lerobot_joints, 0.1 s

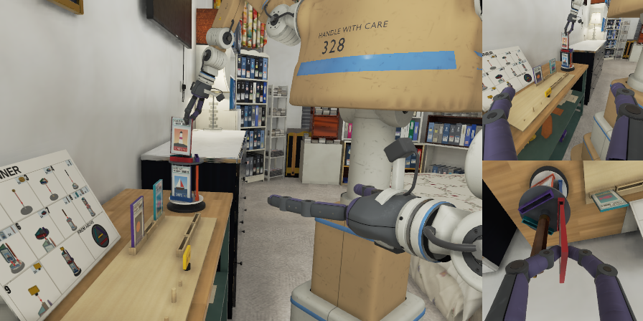R joints 10 134 -82 128 -2 -11 62, 126 -638 1138, 24 -30 -92, 85 53 5, 1, tips 0 -7 145, 0 10 146. L joints 61 25 -102 37 -40 88 106, 381 135 1091, -26 -96 -7, -97 26 1, 126, tips 0 75 146, 0 -74 147. Torso joints 717. Base. Camera 769 410 1223, -64 -75 -18, -76 64 3
{"right_j1.pos": 9.6, "right_j2.pos": 134.0, "right_j3.pos": -82.2, "right_j4.pos": 127.7, "right_j5.pos": -2.1, "right_j6.pos": -11.4, "right_j7.pos": 61.8, "right_grip.pos": 1, "right_thumb_x.pos": 0.0, "right_thumb_y.pos": -7.4, "right_thumb_z.pos": 144.8, "right_index_x.pos": 0.0, "right_index_y.pos": 10.0, "right_index_z.pos": 145.9, "left_j1.pos": 60.9, "left_j2.pos": 25.0, "left_j3.pos": -101.8, "left_j4.pos": 37.2, "left_j5.pos": -39.6, "left_j6.pos": 88.0, "left_j7.pos": 105.6, "left_grip.pos": 100, "left_thumb_x.pos": 0.0, "left_thumb_y.pos": 74.6, "left_thumb_z.pos": 146.0, "left_index_x.pos": 0.0, "left_index_y.pos": -74.1, "left_index_z.pos": 146.5, "t1.pos": 716.8, "forward.pos": 0.0, "left.pos": 0.0, "turn_left.pos": 0.0}

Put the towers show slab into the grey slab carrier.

{"right_j1.pos": 9.6, "right_j2.pos": 133.8, "right_j3.pos": -82.3, "right_j4.pos": 127.7, "right_j5.pos": -2.0, "right_j6.pos": -11.6, "right_j7.pos": 61.6, "right_grip.pos": 0, "right_thumb_x.pos": 0.0, "right_thumb_y.pos": 21.6, "right_thumb_z.pos": 125.1, "right_index_x.pos": 0.0, "right_index_y.pos": -33.2, "right_index_z.pos": 112.9, "left_j1.pos": 60.9, "left_j2.pos": 24.9, "left_j3.pos": -101.8, "left_j4.pos": 37.2, "left_j5.pos": -39.6, "left_j6.pos": 88.0, "left_j7.pos": 105.6, "left_grip.pos": 100, "left_thumb_x.pos": 0.0, "left_thumb_y.pos": 74.6, "left_thumb_z.pos": 146.0, "left_index_x.pos": 0.0, "left_index_y.pos": -74.1, "left_index_z.pos": 146.5, "t1.pos": 716.8, "forward.pos": -0.1, "left.pos": 0.0, "turn_left.pos": 0.0}
